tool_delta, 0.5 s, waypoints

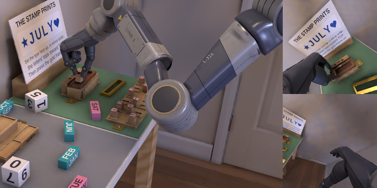R 208 300 1375, 0 100 0, -81 0 59, 96, tips 15 -12 123, 21 106 124, 4 106 125, -13 107 122, -28 104 102. L -118 574 1116, 2 100 -1, 94 -2 -33, 2, tips 15 -34 124, 16 -56 125, 6 -45 63, -10 -42 56, -22 -42 51. Camera 1451, 4 49 87, 100 -9 0

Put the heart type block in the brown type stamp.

R500500500 L498492507489500494498t501488496i501510496m500501500r500500500l500500500
